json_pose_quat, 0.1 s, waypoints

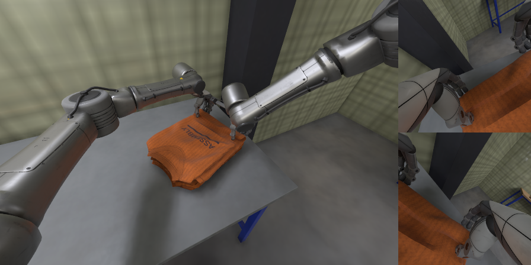R 648 -163 893, -6 7 -100, 69 -71 -9, 48, tips 13 19 134, 24 83 136, 6 83 135, -11 83 132. L 798 -20 894, -7 6 -100, -69 72 9, 48, tips 13 -19 134, 25 -83 135, 7 -82 135, -12 -83 132. Base. Head 0 42. Camera 141 -1 1362, 74 0 -67, 0 -100 0
{"right": {"position": [0.648, -0.163, 0.893], "rotation": [0.043, -0.926, -0.376, 0.015], "gripper": 0.048, "thumb": [0.013, 0.019, 0.134], "index": [0.024, 0.083, 0.136], "middle": [0.006, 0.083, 0.135], "ring": [-0.011, 0.083, 0.132]}, "left": {"position": [0.798, -0.020, 0.894], "rotation": [0.019, 0.374, -0.926, -0.041], "gripper": 0.048, "thumb": [0.013, -0.019, 0.134], "index": [0.025, -0.083, 0.135], "middle": [0.007, -0.082, 0.135], "ring": [-0.012, -0.083, 0.132]}, "base": [0.000, 0.000, 0.000], "head": [0.000, 0.735]}

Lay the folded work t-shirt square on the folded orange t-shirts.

{"right": {"position": [0.647, -0.163, 0.894], "rotation": [0.048, -0.925, -0.375, 0.016], "gripper": 0.049, "ring": [-0.012, 0.083, 0.131]}, "left": {"rotation": [0.018, 0.374, -0.926, -0.047], "gripper": 0.049, "thumb": [0.013, -0.018, 0.134], "index": [0.024, -0.082, 0.135]}, "head": [-0.006, 0.732]}
